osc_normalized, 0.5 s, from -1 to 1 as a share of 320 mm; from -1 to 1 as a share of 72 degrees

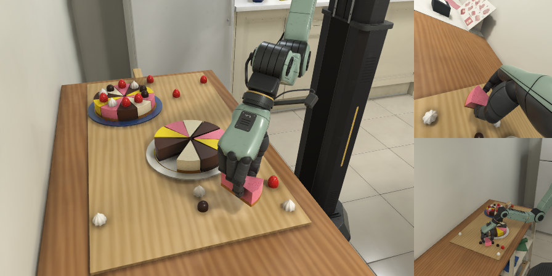R 507 545 93, 0 1 -100, 76 65 1, 20, tips 19 28 148, 20 82 150, 8 52 81, -13 50 71. Base. Camera 753 1066 579, -25 -80 -55, -96 29 1

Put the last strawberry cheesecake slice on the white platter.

[0.168, -0.224, 0.085, -0.003, 0.005, -0.492, 0.91, 0.000, 0.000, 0.000, 0.000, 0.000, 0.000, 0.000, 0.000, 0.000, 0.000, 0.000, 0.000, 0.000, 0.000, 0.000]
